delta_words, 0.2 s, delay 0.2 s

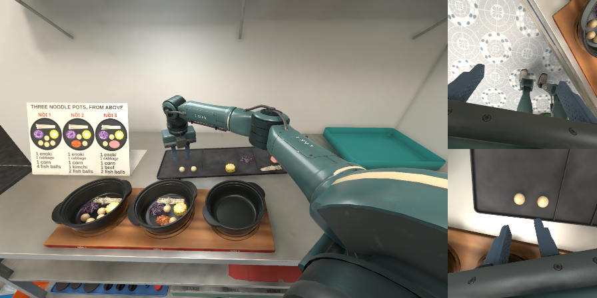R -164 417 547, -6 99 9, 92 2 39, 36. L -499 283 128, 0 100 0, 79 0 62, 110. Base. Head -38 35. Camera 525, 0 57 82, 100 0 0

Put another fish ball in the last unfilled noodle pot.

R left 11 down 21 away 17 cw 4 tipleft 1 L right 0 tipaway 0
